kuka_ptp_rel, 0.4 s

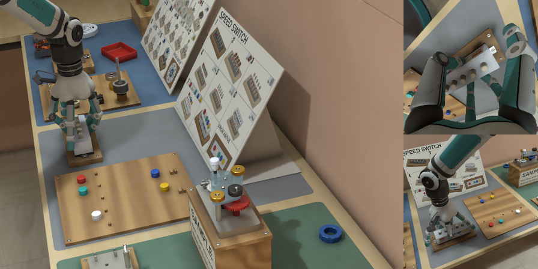R joints -44 56 77 1 47 48, 514 448 851, -1 1 -100, 100 -8 -1, 42, tips 0 -30 146, 89 -29 145, 16 23 146, -17 23 145, -100 -33 140. Torso joints 720. Camera 334 -1027 1642, 28 82 -50, 93 -35 -6

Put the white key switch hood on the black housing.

PTP_REL {A1 0.00, A2 1.77, A3 -0.87, A4 0.00, A5 -0.83, A6 -0.02}
GRIP(26.8)
SET_middle({middle_x -9.1, middle_y 3.8, middle_z -1.0})
SET_ring({ring_x 8.8, ring_y 4.2, ring_z -1.2})
